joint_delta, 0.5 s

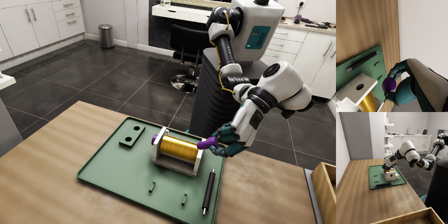R joints 59 -1 71 -43 -97 -16, 610 -356 162, -33 -61 -72, 94 -29 -19, 29, tips 14 25 124, 24 69 125, 6 69 125, -10 43 56, -22 42 51. Torso joints 240. Base. Camera 952 -566 538, -78 16 -61, 14 99 7

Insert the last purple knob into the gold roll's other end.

R455423325243570610485t502521494i498488497m500490496r500500500l501499501 B500500500
